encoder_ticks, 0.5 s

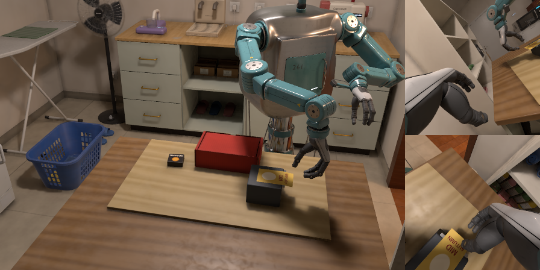R joints 83 28 -75 47 77 -88 -37, 570 -313 133, -33 -47 -82, 48 67 -57, 30, tips 15 25 125, 21 69 126, 4 69 125. L joints 41 40 -69 138 -5 -75 73, 415 58 151, 38 -26 -89, -88 19 -43, 65, tips 15 -7 124, 21 -87 125, 4 -87 125. Torso joints 370. Base. Camera 1406 -1008 834, -80 34 -49, 39 92 0
2992,2369,1193,2588,2925,1046,1630,30,15,25,125,21,69,126,4,69,125,2515,2497,1267,3618,1987,1192,2874,65,15,-7,124,21,-87,125,4,-87,125,370,0,0,2048

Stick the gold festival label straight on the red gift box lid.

2956,2393,1196,2602,2917,1076,1627,27,15,27,125,21,67,126,4,67,125,2515,2498,1267,3618,1987,1192,2874,65,15,-7,124,21,-87,125,4,-87,125,370,0,0,2048
